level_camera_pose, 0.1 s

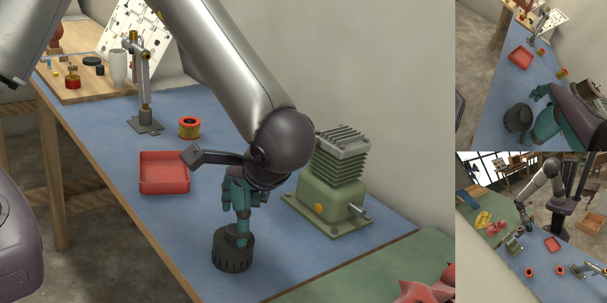R 51 449 595, 0 100 1, -16 -1 99, 77, tips 15 1 124, 24 93 126, 6 92 126, -10 41 66, -21 39 60. Camera 507, 4 48 88, 100 -8 0
R513612399500600501484499599077t500500500i500500500m500500500r500500500l500500500

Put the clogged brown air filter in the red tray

R513605399496600506501494600077
